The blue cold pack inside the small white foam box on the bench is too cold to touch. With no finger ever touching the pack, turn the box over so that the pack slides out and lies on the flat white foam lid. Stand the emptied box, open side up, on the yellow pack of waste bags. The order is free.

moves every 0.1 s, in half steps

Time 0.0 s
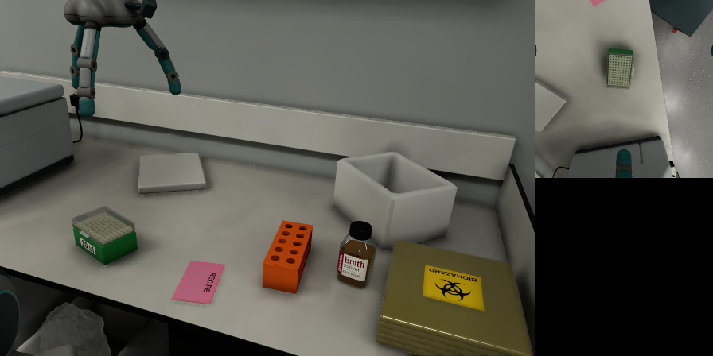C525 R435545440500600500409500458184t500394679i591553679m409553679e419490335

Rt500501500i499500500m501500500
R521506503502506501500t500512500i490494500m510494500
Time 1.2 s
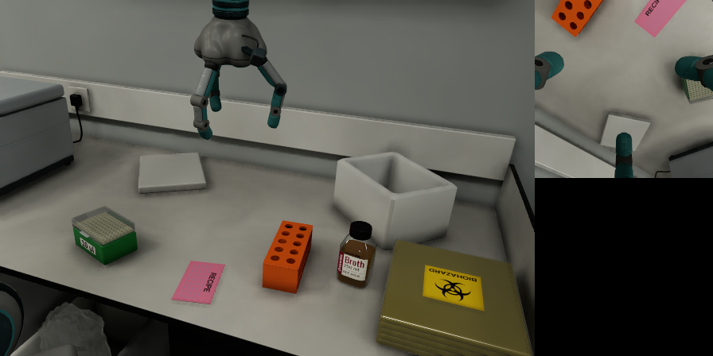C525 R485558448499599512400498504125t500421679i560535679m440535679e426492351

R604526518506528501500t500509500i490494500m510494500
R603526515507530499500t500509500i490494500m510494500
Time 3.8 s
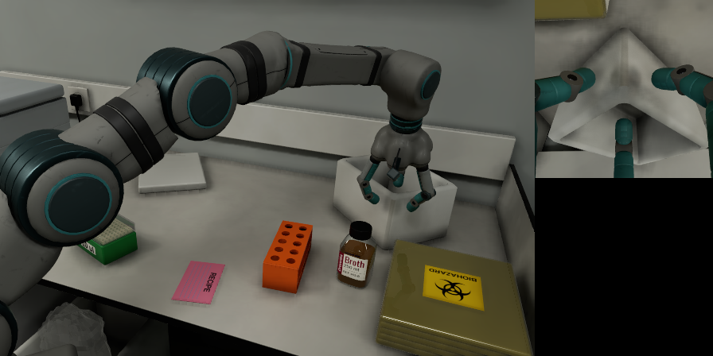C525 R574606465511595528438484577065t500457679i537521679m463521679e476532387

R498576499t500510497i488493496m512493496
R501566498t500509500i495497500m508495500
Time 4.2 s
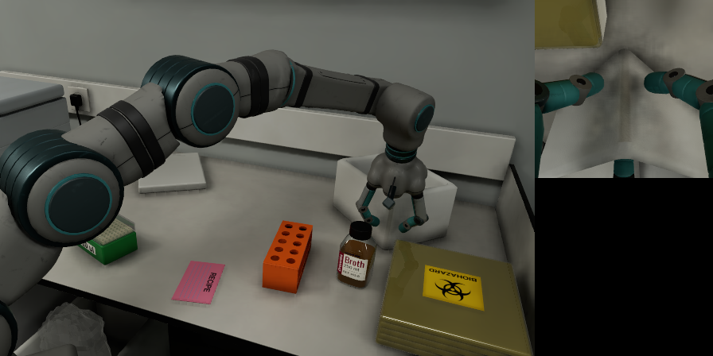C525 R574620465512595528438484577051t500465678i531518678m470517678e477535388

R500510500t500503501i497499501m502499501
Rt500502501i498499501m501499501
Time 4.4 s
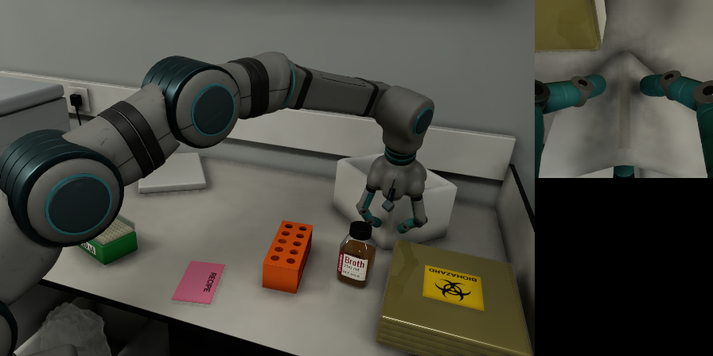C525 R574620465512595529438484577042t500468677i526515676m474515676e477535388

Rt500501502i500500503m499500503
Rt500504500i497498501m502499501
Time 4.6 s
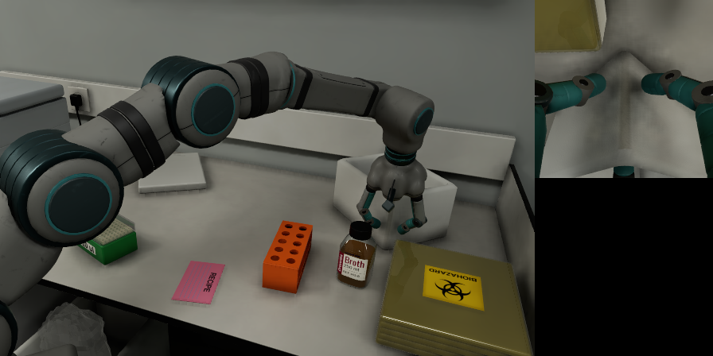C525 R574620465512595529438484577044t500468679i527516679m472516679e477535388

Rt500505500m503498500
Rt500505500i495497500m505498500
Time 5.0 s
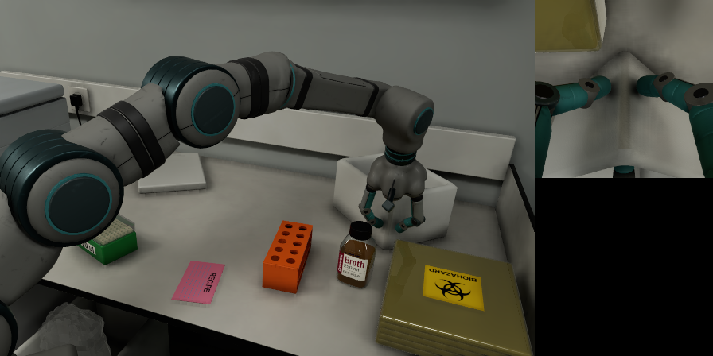C525 R574620465512595529438484577033t500474679i522513679m477514679e477535388

Rt500505500i495497500m505497500
Rt500505500i495497500m500499500
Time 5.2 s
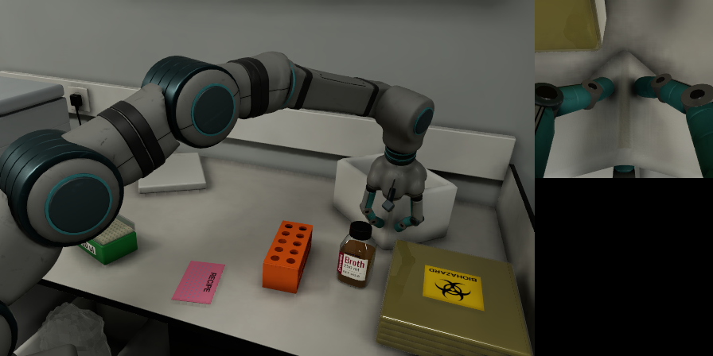C525 R574620465512595529438484577028t500477679i520512680m478513680e477535388

Rt500505500i499500499
Rt500507496i488494493m511493494
Rt500515492i479488487m523487487
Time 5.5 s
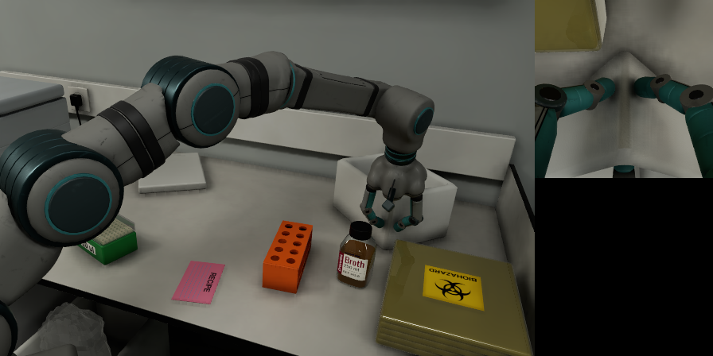C525 R574620465512595529438484577027t500479679i519512679m477513679e477535388

Rt500515491i478487486m523486486
Rt500514492i480488487m521488487
Rt500514492i479489487m521488487
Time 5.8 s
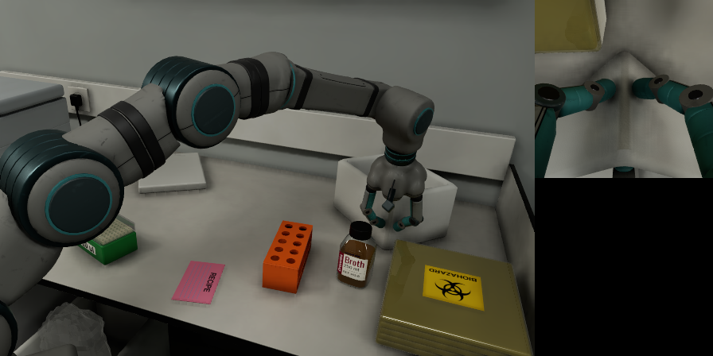C525 R574620465512595528439484577024t500479678i518510678m479512678e477535388

Rt500515492i479488487m522488487
hold
Ri478488486m523488486
Rt500516491m523487486
Rt500517491i477488485m524487485
R500496500
Ri476487484m525486484
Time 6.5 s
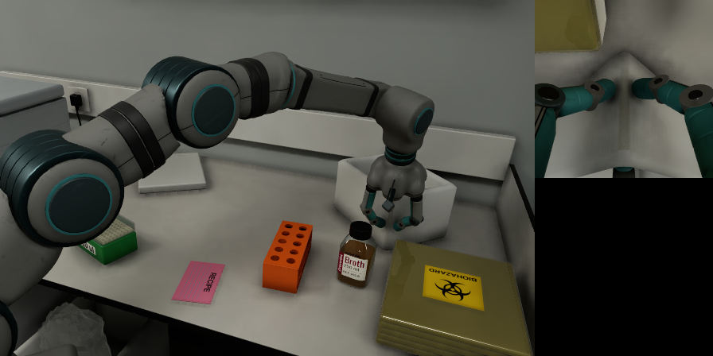C525 R574620465512595528439484577023t500479678i518510678m479512678e477535388

Rt500518490
Ri475487484
Rm526486483
Rt500519490i474486483m527485483
R500486500t500520489i474486482m527485482
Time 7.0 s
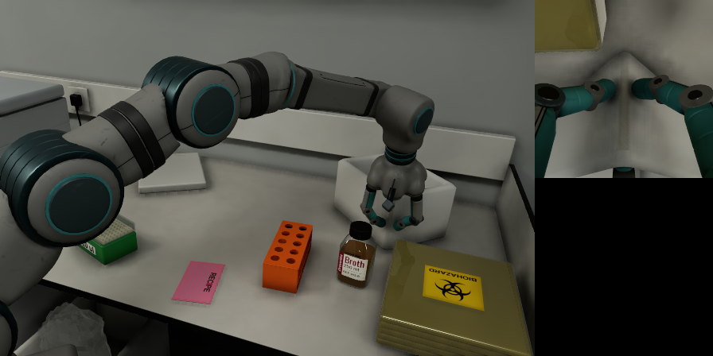C525 R574620465512595528438484577023t500480678i518510678m480512678e477535388

R500464500i473486482m528484481
R500444500
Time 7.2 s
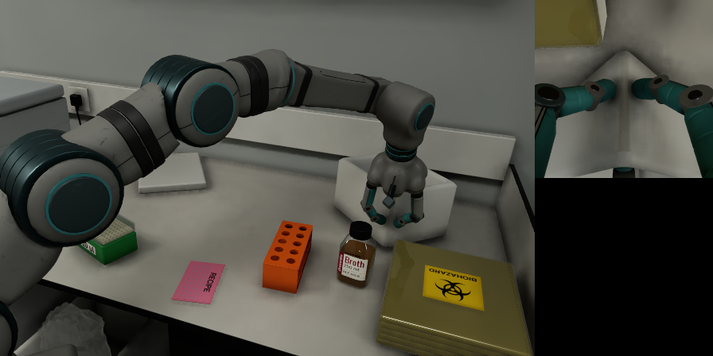C525 R574617465512595528439485577023t500480678i518510678m479512679e476534388

R499434502
R500430500
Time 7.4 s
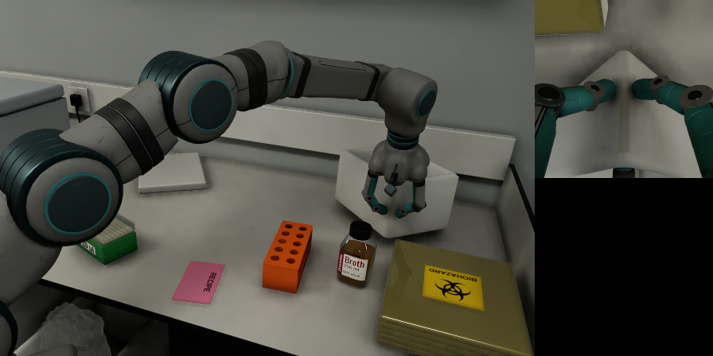C525 R574612465512595528439485577023t500480678i517510678m479512679e476533388

R500428500
R500434500
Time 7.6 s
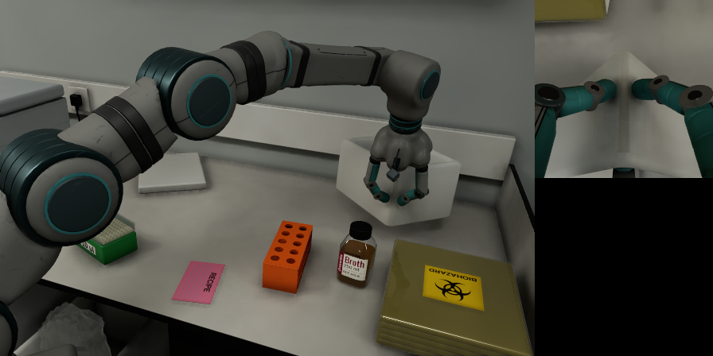C525 R574602465512595528439485577023t500480678i517510678m479512679e476532387

R500440500
R500458500
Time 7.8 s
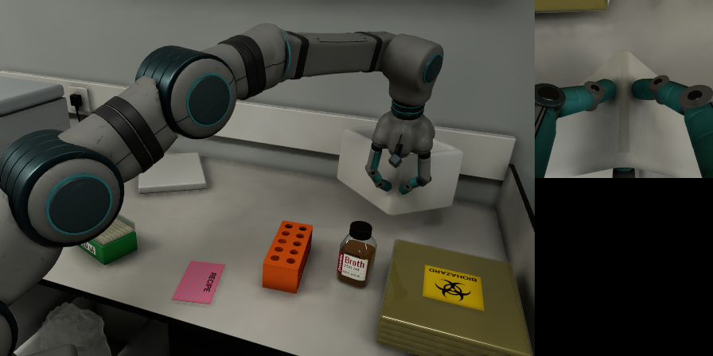C525 R574596465512595528439485577023t500480678i517510678m479512679e476531387

R500478500
hold
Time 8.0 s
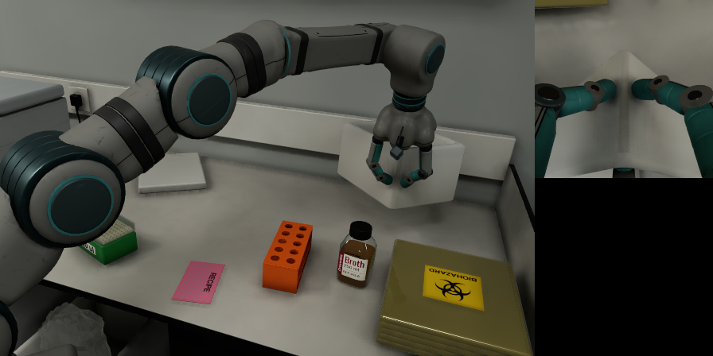C525 R574593465512595528439485577023t500480678i517510678m479512679e476532387

hold
Rm529484480
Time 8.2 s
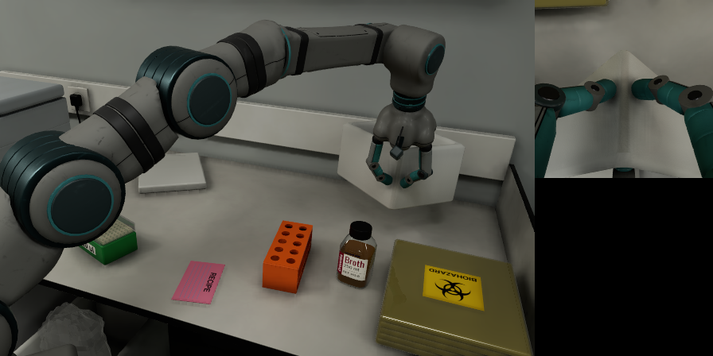C525 R573593465511595528439485577023t500480678i517510678m479512679e476532387

hold
R497494501501498498500
R483478503494494495500
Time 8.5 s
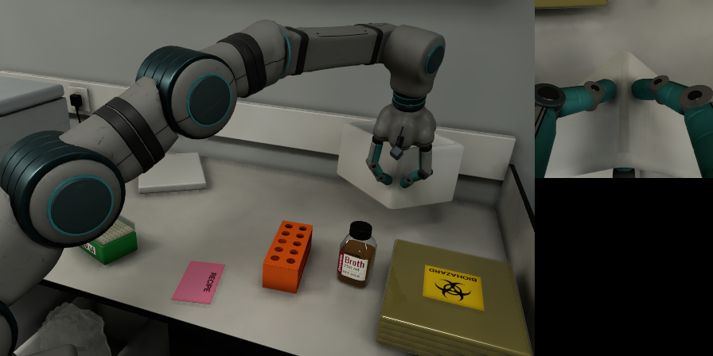C525 R573593465511595528438485577023t500480678i517510678m479512679e476531387

R466458506485490491500
R450444512477484487500
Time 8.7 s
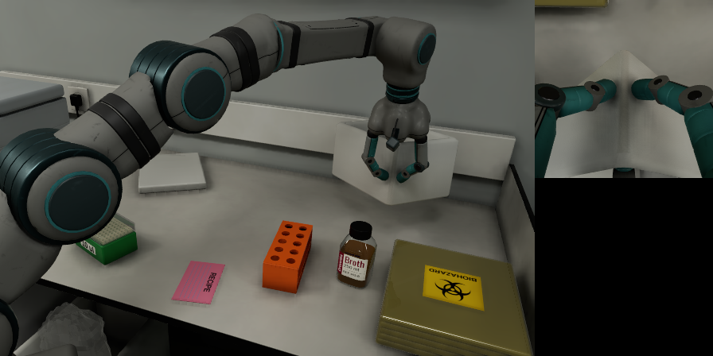C525 R570589466514596523435492575023t500480677i517510678m479512679e473529389

R440442514474480486500
R432442517475478484500
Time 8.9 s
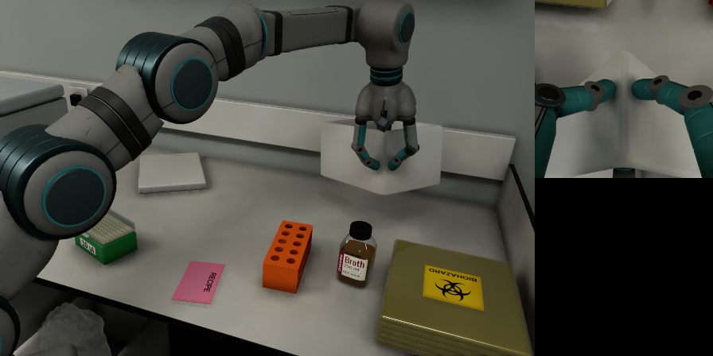C525 R565585466516597516431500572023t500480677i517510678m479512679e468527391

R430444518477478483500
R428450522477476483500
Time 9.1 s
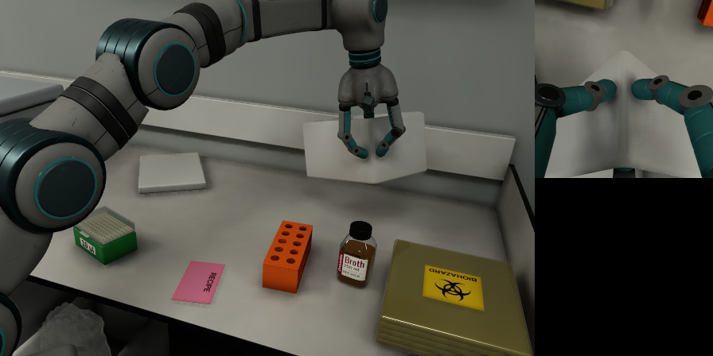C525 R558579468521597508425511565023t500480677i517510678m479513679e462523391

R427454523477476483500
R427458528479476484500
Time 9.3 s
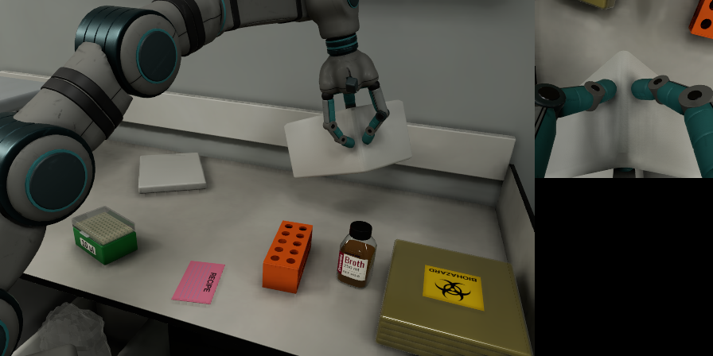C525 R550573470527596502421522557023t500480677i517510678m480513679e456520392

R428458531480476482500
R428462535481476480500
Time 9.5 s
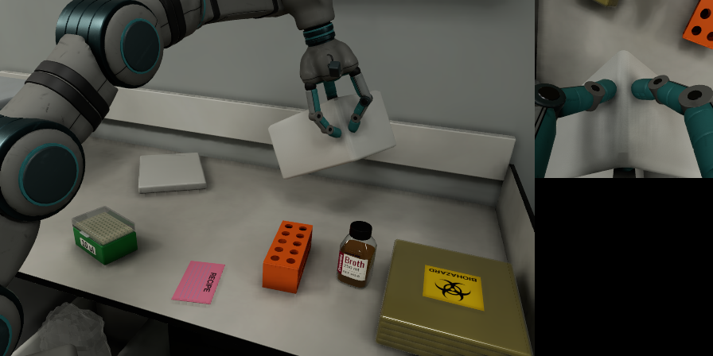C525 R541568474535593495417534545023t500480677i517510678m480513679e451518393

R431466539482476478500
R434468542484476477500t499519489i473488483m528481479
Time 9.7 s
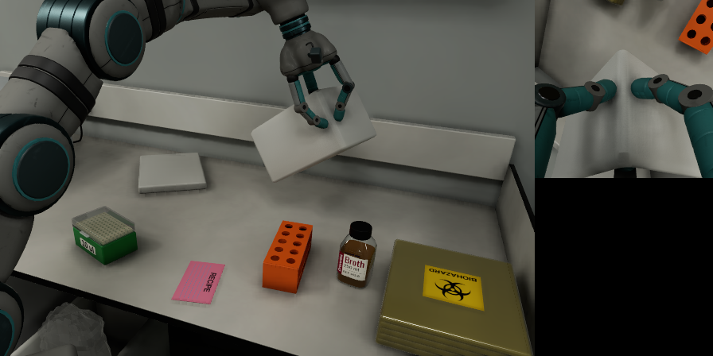C525 R534564478544590492417544534023t500480677i518509678m481514679e445516394

R434472547484476477500
R435474549484478477500t499519489m527480480
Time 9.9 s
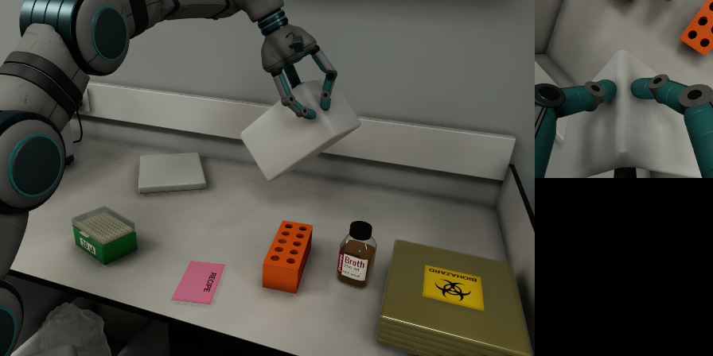C525 R527561483552585490418553523022t500480677i518509678m481514679e440515395

R437476550485480475500
R438480553486480474500
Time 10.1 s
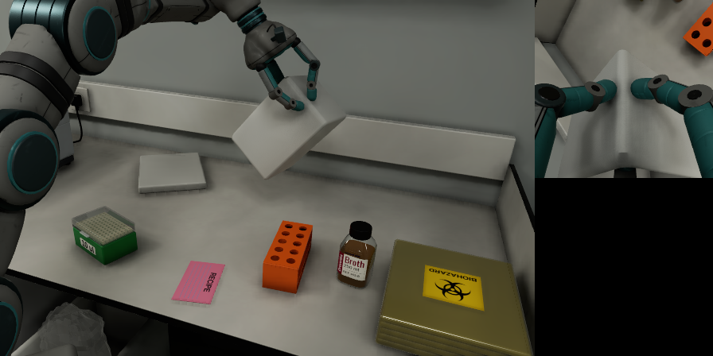C525 R522559487558581489421559515022t500481677i517509678m481514679e436516397

R439482555487480472500
R440488558488480470500
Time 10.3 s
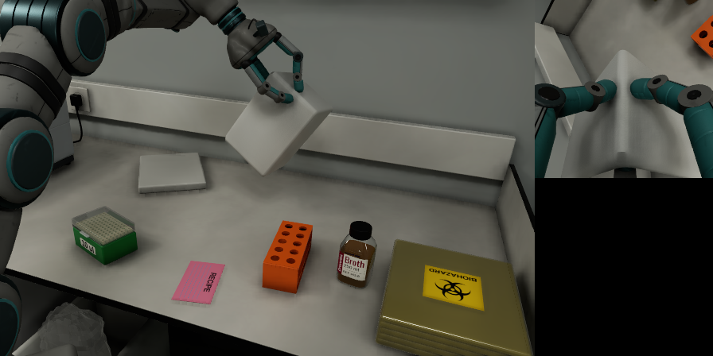C525 R514556494569571490429570503022t500481677i517509678m481514679e432517399

R440490558489480471500t499519489i474490483m527479479
R440498558490482469500
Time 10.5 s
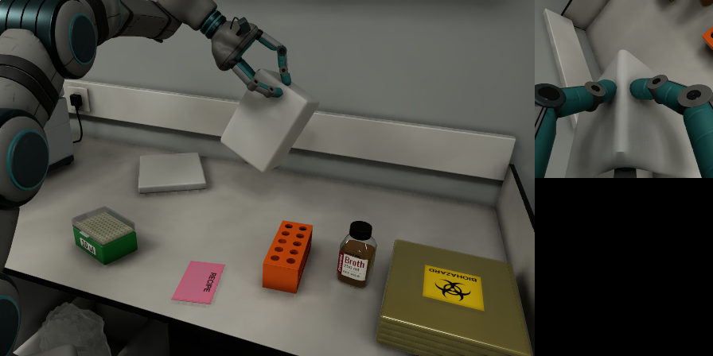C525 R507555501578563492437577494022t500481677i517508678m481514679e428519401

R440504558491484467500
R441514556493484468500i476493486m525477479
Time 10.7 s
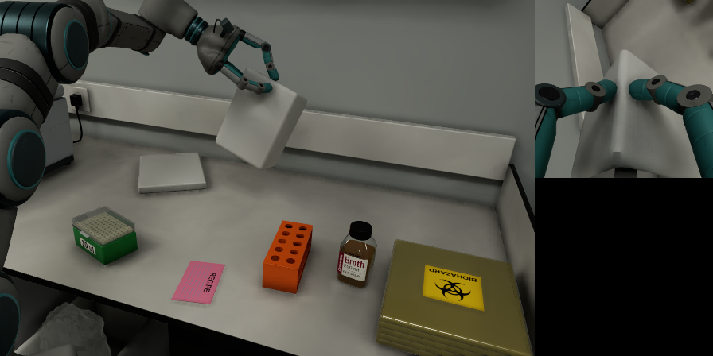C525 R501555507585552495447584488020t500481677i515507676m481515678e424521404

R442520554494484466500
R441526552495484464500t499519489i478494487m525476479
